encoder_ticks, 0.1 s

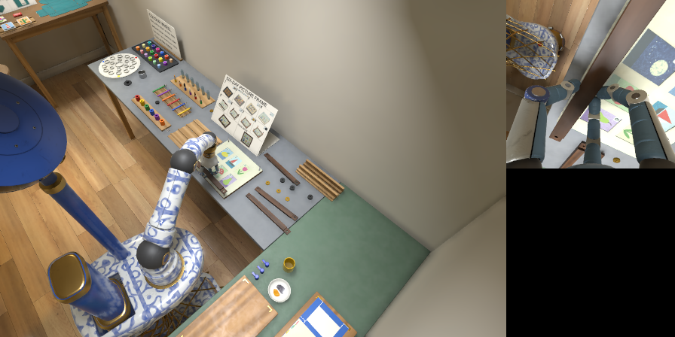R joints -34 55 10 76 -5 56 37, 461 367 885, -12 0 -99, 99 11 -12, 20, tips 0 -24 147, 9 12 143, -9 12 143. Torso joints 585. Base. Camera 130 -519 2186, 33 49 -81, 82 -57 0
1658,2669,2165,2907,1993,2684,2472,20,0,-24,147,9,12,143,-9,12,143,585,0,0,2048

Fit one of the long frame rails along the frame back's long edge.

1657,2676,2164,2906,1992,2678,2472,6,0,-7,139,4,2,138,-3,2,138,585,0,0,2048
